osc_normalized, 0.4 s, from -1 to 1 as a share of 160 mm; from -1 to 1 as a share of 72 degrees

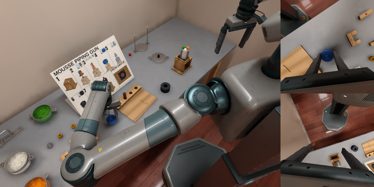R 361 -109 298, 0 0 -100, 0 100 0, 128. L 300 553 32, -1 -1 -100, -10 99 -1, 51. Base. Camera -221 516 888, 59 -15 -79, -29 -96 -3

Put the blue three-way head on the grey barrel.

[0.002, 0.000, -0.001, 0.000, 0.000, 0.000, -1.00, 0.132, -0.328, 0.453, -0.174, 0.112, -0.005, 0.29, 0.000, 0.000, 0.000]
